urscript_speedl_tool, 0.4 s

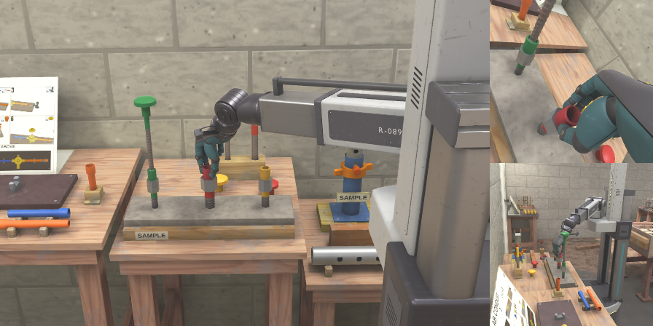R -104 648 1324, 1 100 -2, -53 2 85, 22, tips 15 29 121, 24 66 123, 6 66 122, -8 28 66, -17 31 57. Base. Camera 1566, -1 43 90, 100 2 0

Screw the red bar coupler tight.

speedl(in_tool([0.000, 0.000, 0.000, -0.01, -0.01, 1.94]), a=5)
rq_move(195)
set_thumb([-0.008, -0.066, 0.026])
set_index([0.005, 0.036, 0.009])
set_middle([0.003, 0.039, 0.015])
set_ring([0.000, 0.000, 0.007])
set_little([0.000, 0.000, 0.000])
set_base([0.000, 0.000, 0.000])
